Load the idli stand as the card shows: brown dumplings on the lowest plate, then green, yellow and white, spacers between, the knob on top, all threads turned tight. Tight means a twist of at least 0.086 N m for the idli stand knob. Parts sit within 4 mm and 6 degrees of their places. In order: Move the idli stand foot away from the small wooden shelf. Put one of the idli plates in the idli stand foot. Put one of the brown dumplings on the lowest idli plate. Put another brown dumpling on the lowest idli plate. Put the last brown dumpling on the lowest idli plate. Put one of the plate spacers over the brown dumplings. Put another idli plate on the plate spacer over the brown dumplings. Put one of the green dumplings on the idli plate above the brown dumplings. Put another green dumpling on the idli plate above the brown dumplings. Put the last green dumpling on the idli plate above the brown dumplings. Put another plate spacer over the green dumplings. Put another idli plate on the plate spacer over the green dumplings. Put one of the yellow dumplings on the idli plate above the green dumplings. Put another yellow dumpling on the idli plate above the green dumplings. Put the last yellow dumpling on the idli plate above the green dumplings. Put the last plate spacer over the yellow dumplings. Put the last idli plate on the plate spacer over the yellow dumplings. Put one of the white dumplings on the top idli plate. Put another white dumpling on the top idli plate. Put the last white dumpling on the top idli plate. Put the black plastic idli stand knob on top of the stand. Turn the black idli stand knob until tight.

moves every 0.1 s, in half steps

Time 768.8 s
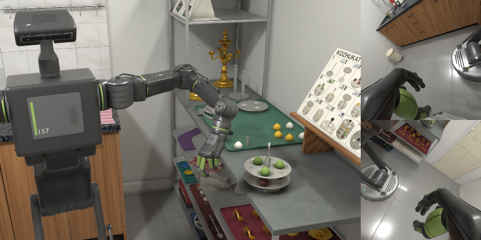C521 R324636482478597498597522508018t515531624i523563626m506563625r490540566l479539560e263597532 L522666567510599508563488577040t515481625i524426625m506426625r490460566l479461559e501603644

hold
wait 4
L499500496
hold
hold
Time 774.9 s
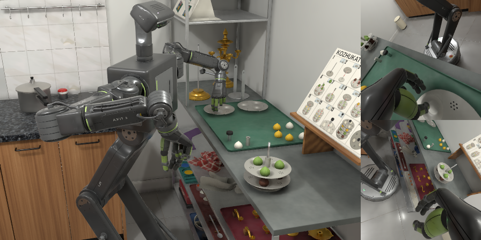C521 R489636520487597482558522578018t515531624i523563626m506563625r490540566l479539560e411597508 L544680765504598517524482596026t515474624i524433626m506433625r490460566l479461560e485603760

L501508497500504500500
L500510496500504500500
L502510495500504500500
L503508497500504500500
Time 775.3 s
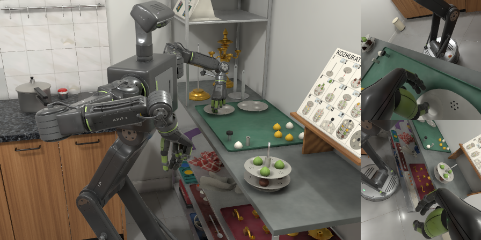C521 R489636520487597482558522578018t515531624i523563626m506563625r490540566l479539560e411597508 L544682765505598517526483595026t515474624i524433626m506433625r490460566l479461560e486604760

L501508497
L501510497
L501510497
L502510499
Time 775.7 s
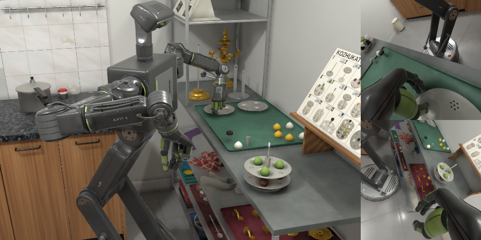C521 R489636520487597482558522578018t515531624i523563626m506563625r490540566l479539560e411597508 L544685765505598517527483595026t515474624i524433626m506433625r490460566l479461560e487604760

L500508500
L500508500
L499508498
L501508497
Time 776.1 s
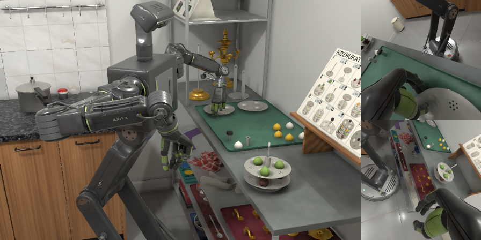C521 R489636520487597482558522578018t515531624i523563626m506563625r490540566l479539560e411597508 L544687765505598517527483595026t515474624i524433626m506433625r490460566l479461560e488604760

L501506497
L500506500
L500498500
hold
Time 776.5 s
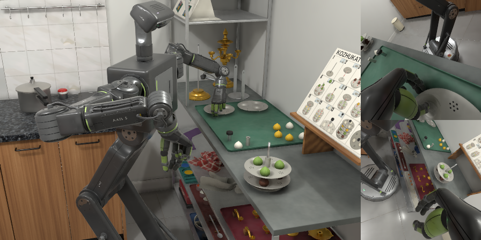C521 R489636520487597482558522578018t515531624i523563626m506563625r490540566l479539560e411597508 L544687764505598517527483595026t515474624i524433625m506433625r490460566l479461560e488604760

hold
hold
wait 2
L501498504504500500500
L503496507510500498500
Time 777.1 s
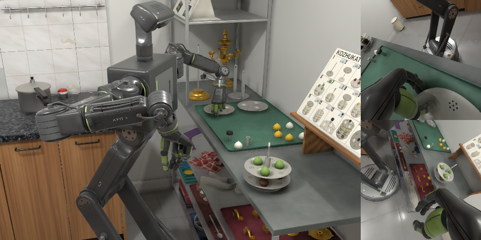C521 R489636520487597482558522578018t515531624i523563626m506563625r490540566l479539560e411597508 L544687765505598518527482594026t515474624i524433625m506433625r490460566l479461560e488604760

L502494506519500495500
L500494500531500492500
L498492494537500490500
L499492492539502489500
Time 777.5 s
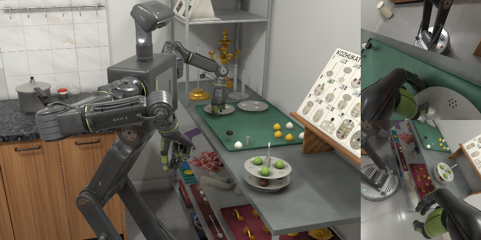C521 R489636520487597482558522578018t515531624i523563626m506563625r490540566l479539560e411597508 L544686766510592537526462589027t515474624i524432626m506432625r490460566l479461560e483601760

L500492494539502489500m500501500
L500492494539500489500e482484498
L499490492539500489500e482486498
L499490492539500489500e493490498
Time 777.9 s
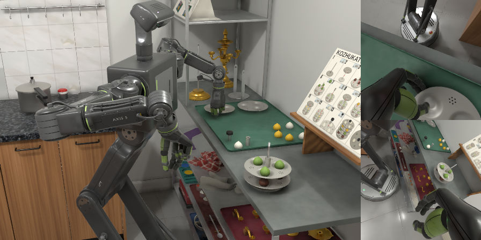C521 R489636520487597482558522578018t515531624i523563626m506563625r490540566l479539560e411596508 L544684766517577562522436574027t515474624i524432626m506432625r490460566l479461560e479597760

L498488494537500490500
L499488496537500490500
L499490496539500489500
L501492497537500490500
